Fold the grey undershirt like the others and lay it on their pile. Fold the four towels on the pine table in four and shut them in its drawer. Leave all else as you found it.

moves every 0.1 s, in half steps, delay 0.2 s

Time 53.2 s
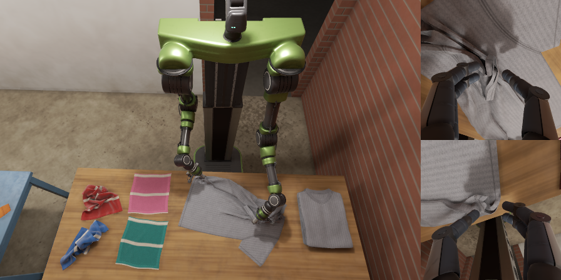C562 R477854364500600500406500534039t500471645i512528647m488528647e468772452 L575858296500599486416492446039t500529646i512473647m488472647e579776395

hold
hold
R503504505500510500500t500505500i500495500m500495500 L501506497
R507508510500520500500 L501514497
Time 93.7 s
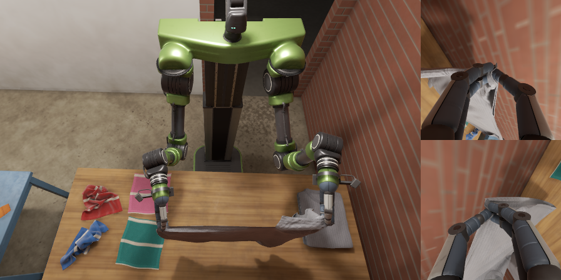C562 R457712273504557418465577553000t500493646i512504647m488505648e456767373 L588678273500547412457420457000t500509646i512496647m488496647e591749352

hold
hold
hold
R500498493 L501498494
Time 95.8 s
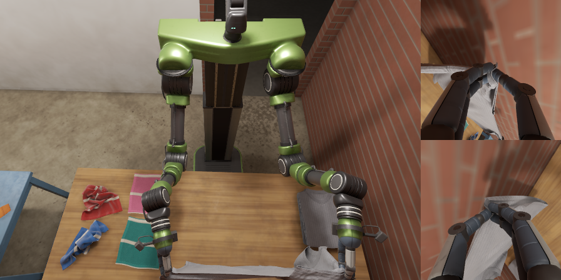C562 R463713237505565424464572559000t500493646i512504647m488505648e459751351 L594680237501554416459424451000t500509646i512496647m488496647e592735340

R505518436507500500500 L506516438510500500500
R506520438507500500500 L505518439510500500500
R505520443506500501500 L505518443508500502500
R505516451506500501500 L505518453507500500500
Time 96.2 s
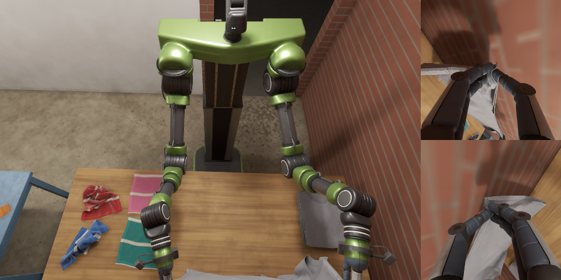C562 R464716225506568427463569562000t500493646i512504647m488505648e459744345 L595682226500559419458427446000t500509646i512496647m488496647e592727336

R503514462504500499500 L504514463
R503510472 L504510473504500499500
R500504486 L502504484
R499500496500500500500
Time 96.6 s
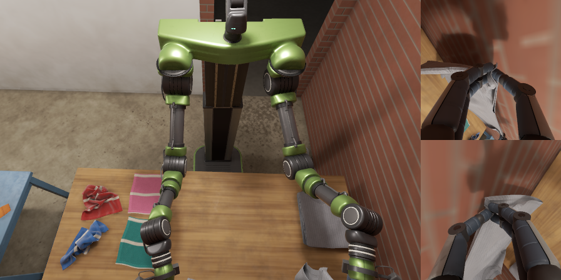C562 R465720215505571430463567565000t500493646i512504647m488505648e460737340 L596686216500563422458430443000t500509646i512496647m488496647e592721333

hold
hold
hold
hold
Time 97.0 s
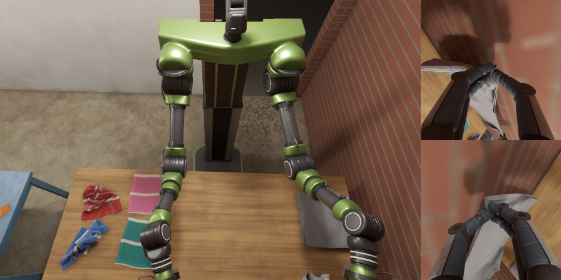C562 R465720213506572430463566565000t500493646i512504647m488505648e460735339 L597687214500564423458430442000t500509646i512496647m488496647e592719332

hold
hold
hold
hold
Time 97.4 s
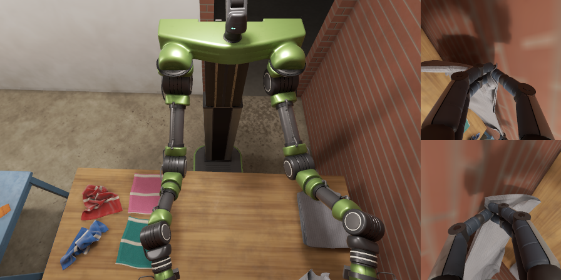C562 R465720213506572430463566565000t500493646i512504647m488505648e460735339 L597687214500564423458430442000t500509646i512496647m488496647e592719332

hold
hold
hold
hold
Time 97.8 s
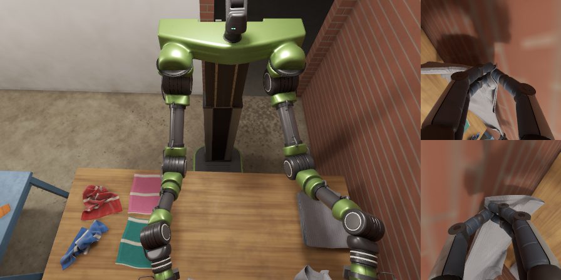C562 R465720213506572430463566565000t500493646i512504647m488505648e460735339 L597687214500564423458430442000t500509646i512496647m488496647e592719332

R498502511 L499500513
R496506519503500501500 L499504520
R496510529 L497510528503500501500
R496514534503500501500 L496512534
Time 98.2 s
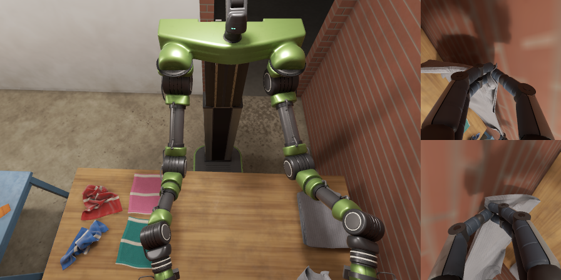C562 R465720213506572430463566565000t500493646i512504647m488505648e460736339 L597687214500564423458430442000t500509646i512496647m488496647e592719332

R497516538503500501500 L497516538504500499500
R496518541504500499500 L498516543504498499500
R495522547507500500500 L495520547507498500500
R495524549 L495522549
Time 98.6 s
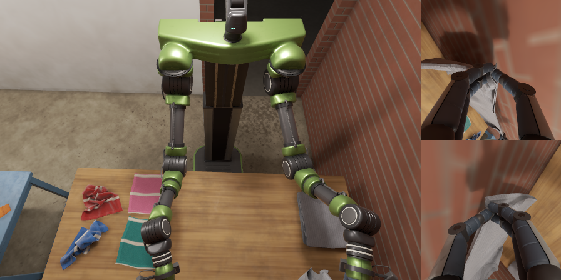C562 R465723218505573431463565566000t500493646i512504647m488505648e460740342 L596689219500565424458431441000t500509646i512496647m488496647e592724334

R494526555507500500500 L494526555507500500500
R494528559507500500500 L496528558507500500500
R494532562507500500500 L495532564507500500500
R493536565508500502500 L494534567507500500500
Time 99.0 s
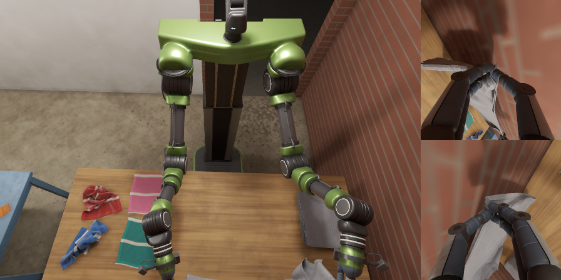C562 R464727226506575434463563568000t500493646i512504647m488505648e460745346 L595693226501568426459433438000t500509646i512496647m488496647e591730337

R494540569510500500500 L494536569507500500500
R493540572510500500500 L494540569507500500500
R492544573509500499500 L493544572508500502500
R492546573510498500500 L493546572507500500500
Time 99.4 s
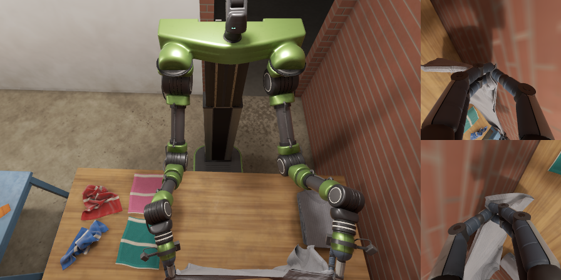C562 R463733236505578438463560571000t500493646i512504647m488505648e459752353 L595699237501571429458436436000t500509646i512496647m488496647e591738342

R493548572510498500500 L493546572507500500500
R493548572510498500500 L493546572507500500500
R492548571510500500500 L493548572507500500500
R492548571509500499500 L495548571507500500500
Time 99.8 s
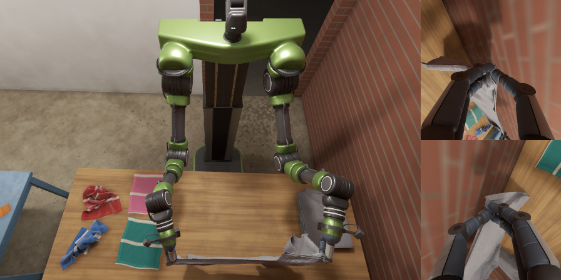C562 R462741248506581442463556574000t500493646i512504647m488505648e459760362 L594707249501573432459438433000t500509646i512496647m488496647e590747349

R492550571510500500500 L494550569507500500500
R494552569510500500500 L494550569507500500500
R494552569510500500500 L492550571507500500500
R494552569510500500500 L494550569507500500500
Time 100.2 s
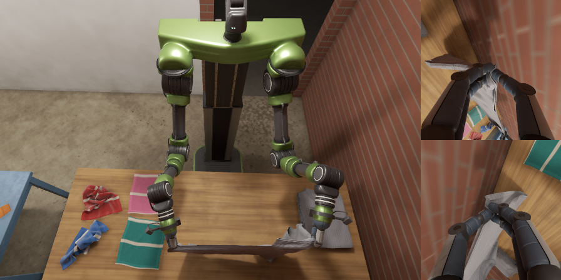C562 R461750260506584446462552577000t500493646i512504647m488505648e459766371 L593716260501576435458441431000t500509646i512496647m488496647e589755357

R494550569509498499500 L494550569507500500500
R493552568510498500500 L493552568507500500500
R493552568510500500500 L493552568507500500500
R493554568512500499500 L493552568508502502500
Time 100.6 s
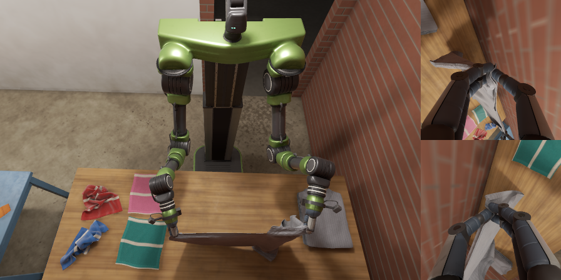C562 R460759272506587451462548579000t500493646i512504647m488505648e460771382 L591725272501578438458444429000t500509646i512496647m488496647e587762367

R493552568512500499500 L494552567510502500500
R494554567514498500500 L494552567513502501500
R494552567516498502500 L494552567514502500500
R494554567517496500500 L494552567516502499500
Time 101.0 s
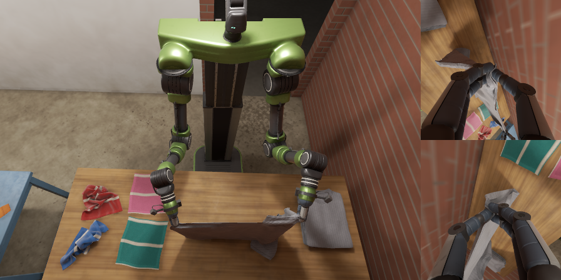C562 R459768283506590456462543582000t500493646i512504647m488505648e461775392 L590734283500581441458447427000t500509646i512496647m488496647e585769378

R493554565516498502500 L493552565516504499500
R493556565517498500500 L493552565516504499500
R493556565517498500500 L493552565516504499500
R493554565516498499500 L494554567516504499500
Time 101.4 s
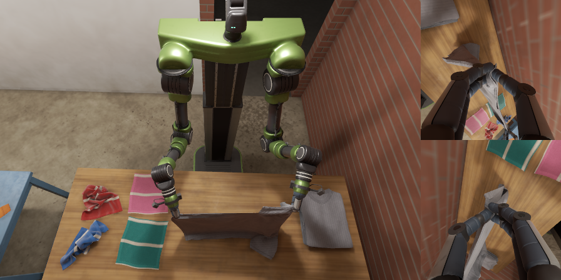C562 R458778294507593465460535585000t500493646i512504647m488505648e462777401 L589743294500586448457453423000t500509646i512496647m488496647e584773387

R493556565514496500500 L495554564516504499500
R493556565514496500500 L495556564516502499500
R493556565516498502500 L495554564516502499500
R493556565517498500500 L495556564516502499500
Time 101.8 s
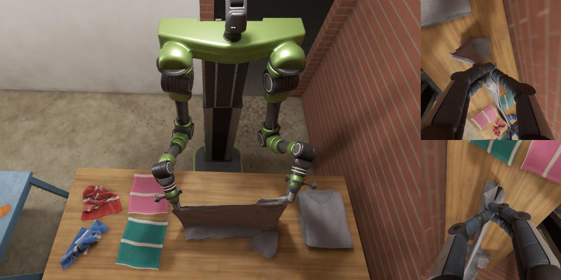C562 R457787305507596473459527587000t500493646i512504647m488505648e463778410 L588753305500590456454461420000t500509646i512496647m488496647e581776397

R495556564517498500500 L495556564516504499500
R495558564517498500500 L494556562518504498500
R494558562516498502500 L494556562518504498500
R495558564516498502500 L494556562516504499500
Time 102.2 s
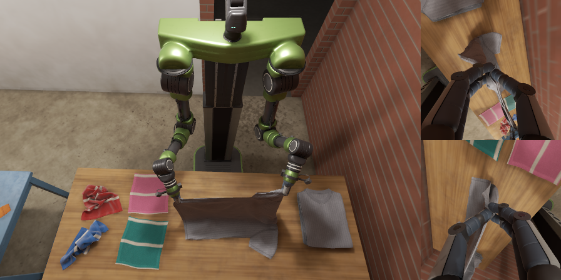C562 R456797316507598483458519589000t500493646i512504647m488505648e465779419 L587763316500594465453469417000t500509646i512496647m488496647e578778408

R495556564517496500500 L495556564519504499500
R495556564517496500500 L495556564520504501500
R495556564519496499500 L495556561523504499500
R494558562519496499500 L494558559524502500500
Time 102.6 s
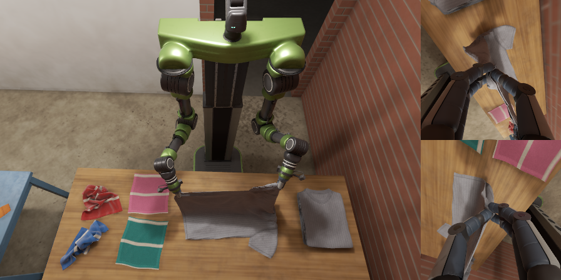C562 R455807327507599492457510589000t500493646i512504647m488505648e468778426 L586773326500597474451477416000t500509646i512496647m488496647e575779419

R494558562519496499500 L494558559526504499500
R494558562519496499500 L495558561527504501500
R495558564520496501500 L495558561527504501500
R497556563518494502500 L497558560527504501500
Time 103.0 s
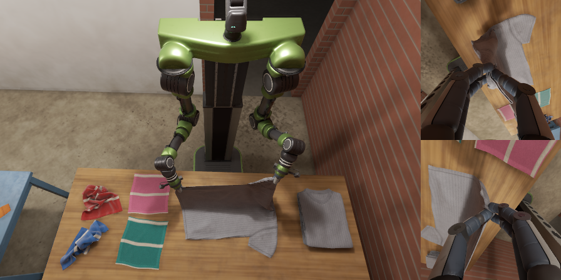C562 R454817337508600503454501589000t500493646i512504647m488505648e470777432 L585783337500599488449489415000t500509646i512496647m488496647e573778426

R495556561517494500500 L496556558524504500500
R496554558517496500500 L497554555524504500500
R495550554516496499500 L496550551522504500500
R498546550516496499500 L496548548522504500500
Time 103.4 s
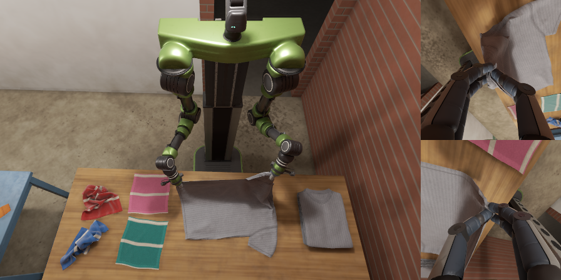C562 R454827348507599514452491587000t500493646i512504647m488505648e472776436 L585793347499600503447502415000t500509646i512496647m488496647e571777432

R497544546514496500500 L496544544519502499500
R496540544513498501500 L496542541517502500500
R496538541513498501500 L497538538517502500500
R497534538510498500500 L499534534514502500500
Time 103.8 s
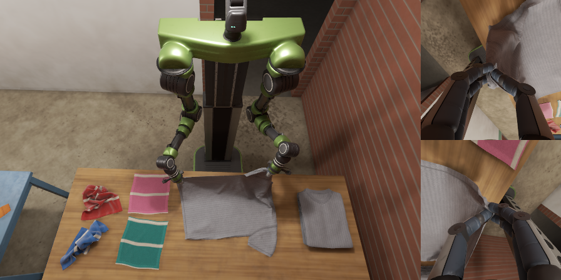C562 R453836357507597524450483585000t500493646i512504647m488505648e474776438 L584802356499599516445513417000t500509646i512496647m488496647e569776437

R498530533510498500500 L499530530514502500500
R497526528507498500500 L497528528512502499500
R500522524507498500500 L497524524510502500500
R499520520507498500500 L499520520508502502500
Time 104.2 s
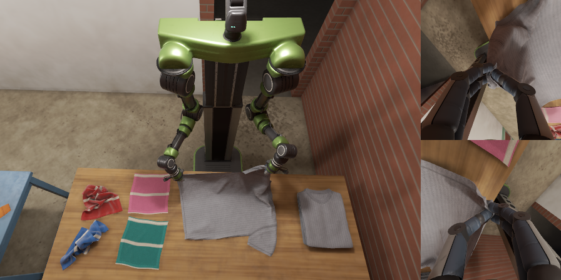C562 R453842364507595530449478583000t500493646i512504647m488505648e475775440 L584808362500597525444521420000t500509646i512496647m488496647e568776440

R500512514 L499512513
L500506507503500501500
R499500503
hold
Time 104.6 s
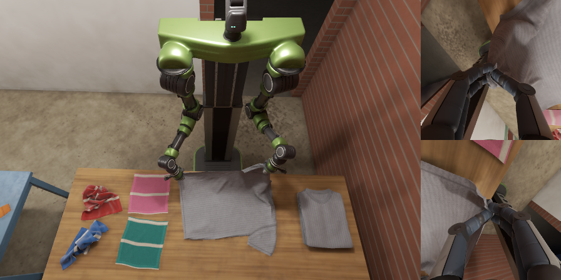C562 R453846367507594534448474581000t500493646i512504647m488505648e475775440 L583812365499595530443524421000t500509646i512496647m488496647e568775442

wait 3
R500500500
hold
hold
R498504501 L503504508502500499500
R498510501 L506512515
R497516499503500501500 L507520524504500499500
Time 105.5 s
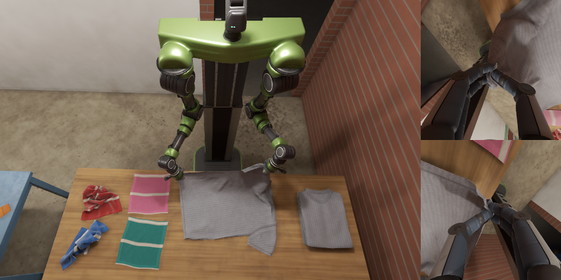C562 R453846367506594534448474581000t500493646i512504647m488505648e475775440 L583812365499595530443525421000t500509646i512496647m488496647e568775442

R497518499 L509526530504500499500
R497522499504502502500 L511532531507500500500
R498524501504502502500 L511536531507500500500
R498528501506502501500 L513542530507502500500
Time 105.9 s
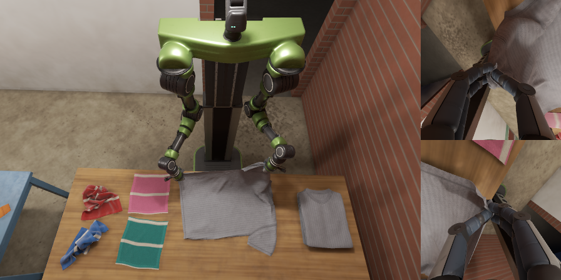C562 R452848367506593535448473581000t500493646i512504647m488505648e475776439 L584815369500594533443527422000t500509646i512496647m488496647e566774444

R499528498506502501500 L515544529509502499500
R498526497506502501500 L515546526509502499500
R498522497506502501500 L513544520510500500500
R498518494506502501500 L512542514510500500500
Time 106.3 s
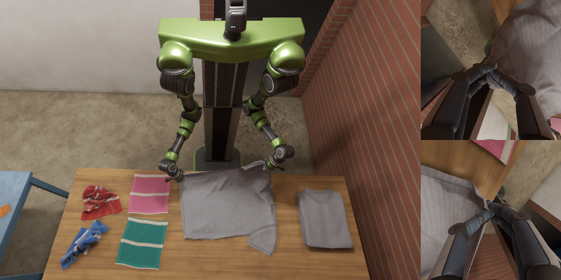C562 R452853367506592538449470581000t500493646i512504647m488505648e473776437 L587823374500593537443531424000t500509646i512496647m488496647e564774446

R499514491508502502500 L513540508509500499500
R500510483508502502500 L512538499509500499500
R500506478508502502500 L510536493
R501506473507502500500 L508532480506498498500
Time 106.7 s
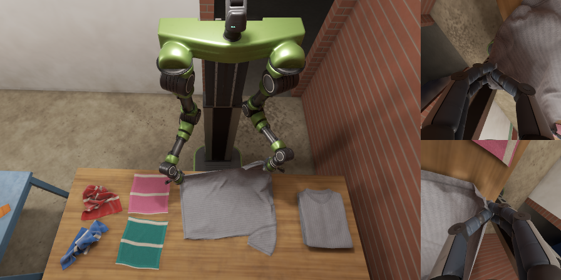C562 R452856366506591542450466580000t500493646i512504647m488505648e472777434 L589830377500590543443535426000t500509646i512496647m488496647e563774445

R500506468507500500500 L507530471
R499506467508500502500 L507528457504498499500
R500504464508500502500 L507528449504498499500
R501504463507502503500 L507526442504498499500
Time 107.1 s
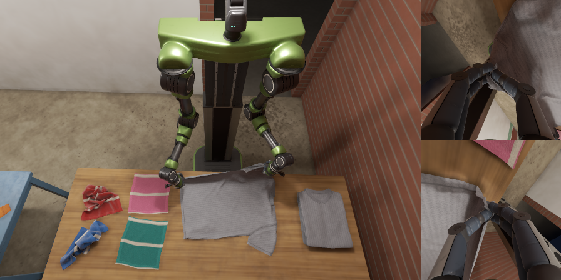C562 R452857361506588546451462579000t500493646i512504647m488505648e469778428 L590836373500589546444538427000t500509646i512496647m488496647e566775440

R501504463506502501500 L506526441503498498500
R501506466506502501500 L506526441503498498500
R499506467507502500500 L503528445503498498500
R500508471508500502500 L504530449506498498500
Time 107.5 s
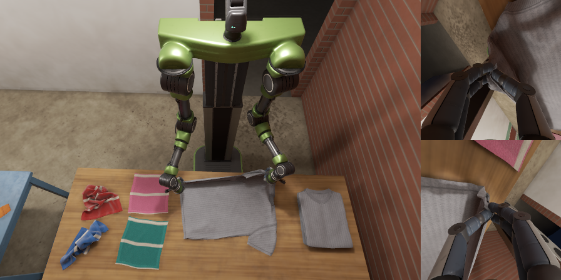C562 R452858355506586550452458577000t500493646i512504647m488505648e466778420 L591841363500587549445541427000t500509646i512496647m488496647e570777431

R501510473510500500500 L503532454507498500500
R499512474510500500500 L504534456509498499500
R499514474510502500500 L504534459509496499500
R500516476509502503500 L505536461509496496500
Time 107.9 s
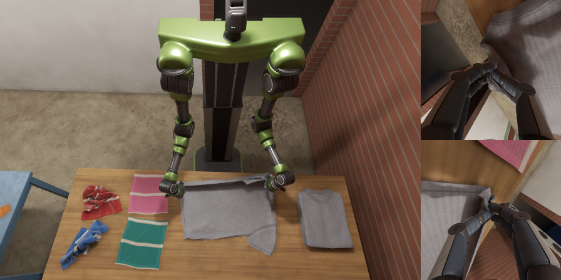C562 R452860349505584555453454575000t500493646i512504647m488505648e463778412 L592846354500585552446544428000t500509646i512496647m488496647e575778421

R501518477509502503500 L505536461509496499500
R501520477511500502500 L503538462509498499500
R501520477510500500500 L504538463509498499500
R500518478508500502500 L504536466508498497500
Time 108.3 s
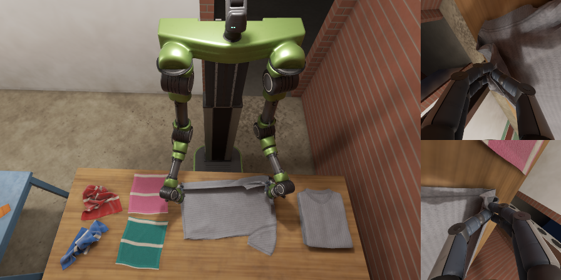C562 R453863345505580560454449572000t500493646i512504647m488505648e461777404 L592852347500582558448549430000t500509646i512496647m488496647e578778410

R499518481508502502500 L503534469508498497500
R500516486 L501530473506498498500
R499514488506500501500 L501526477506498498500
R499510491504500499500 L500520483
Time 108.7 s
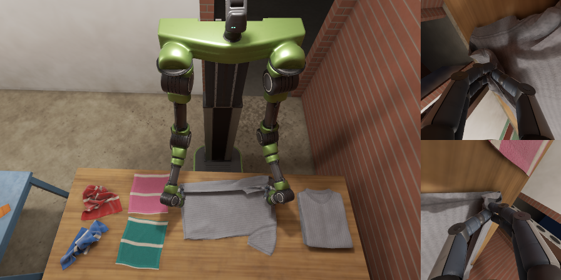C562 R453866341505576565455444569000t500493646i512504647m488505648e459775394 L593859341500578562449554432000t500509646i512496647m488496647e581776399

R500508493 L501516487502500499500
R499504496503500501500 L501510494502500499500
L502504499
hold
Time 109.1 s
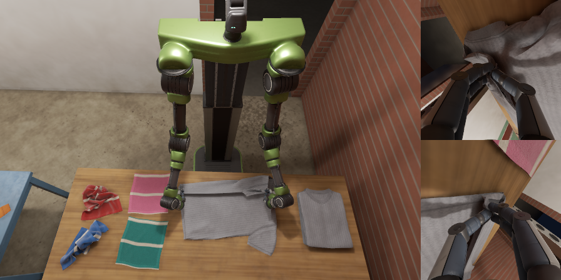C562 R453868340505574567455442568000t500493646i512504647m488505648e458773388 L593862338500577564450556434000t500509646i512496647m488496647e582774391

hold
hold
R498500511496500501500 L501506509498500501500
R497500521490502500500 L501512516496500501500
R494500531487502499500 L501518523494500502500
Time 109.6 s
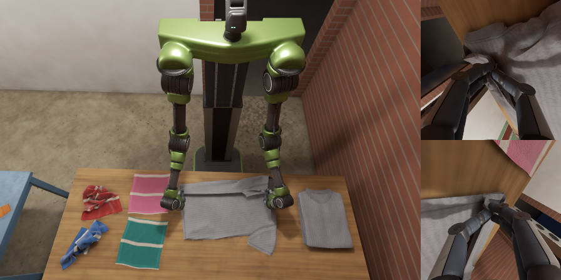C562 R453869339505574567455442567000t500493646i512504647m488505648e458773387 L593863338500576564450556434000t500509646i512496647m488496647e582774390

R495498532488502501500 L502518525493500500500
R494498523
R496500512496500501500 L501506509
R498500504
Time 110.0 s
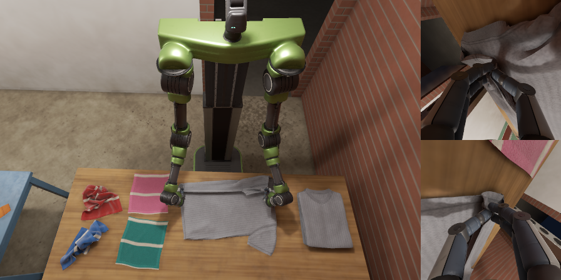C562 R452869344505578562455446572000t500493646i512504647m488505648e459776395 L593866341500578562450554432000t500509646i512496647m488496647e582775394

hold
hold
hold
Rm500475486 L501498504i500522487
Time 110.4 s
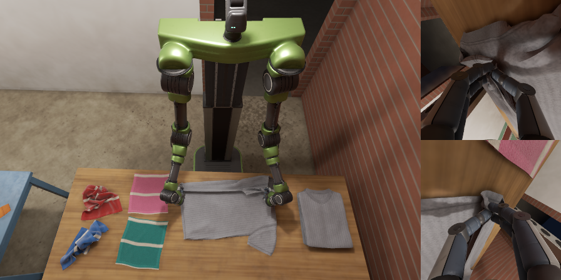C562 R452869344505579561455447572000t500493646i512504647m488505648e460776398 L593867341500579562450553432000t500509646i512496647m488496647e582775394

Rt500519488i500487492m500485491 Lt500481489i500513492m500513492
Rt500499497i500505498m500503497 Lt500500497i500495498m500496498
Rt500485499i500517499m500516498 Lt500513500i500483499m500484499
Rt500482500i500520500m500518499 Lt500516501i500482500m500482500
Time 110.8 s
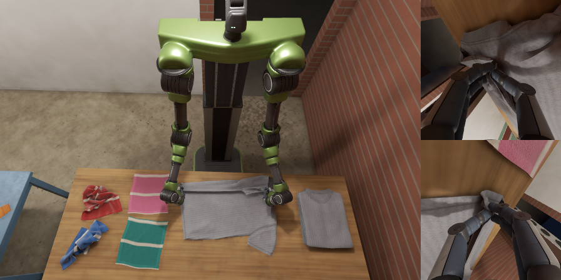C562 R452869345505579561455447572000t500493646i512504647m488506648e460776398 L593866342500579562450553432000t500509645i512495647m488495647e582775395

Rt500483501i500518501m500517501 Lt500516501i500483500m500483500
Rt500493501i500508501m500508501 Lt500507500i500492500m500492500
Ri500502500m500502500 Lt500501500i500498500m500498500
Rt500501500i500499500m500499500
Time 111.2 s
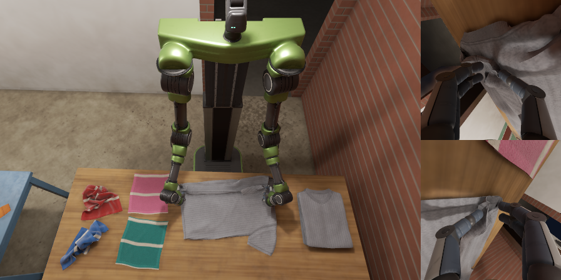C562 R452869344505579561455447572030t500476645i512523646m488523646e460776398 L593866342500579562450553432030t500524645i512477646m488477646e582775395

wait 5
R500498500 L500498500498500501500
R498494489497500499500 L502494489496500501500
R496488476493500500500 L503488476493498500500
R495478460486502500500 L505478461488498501500
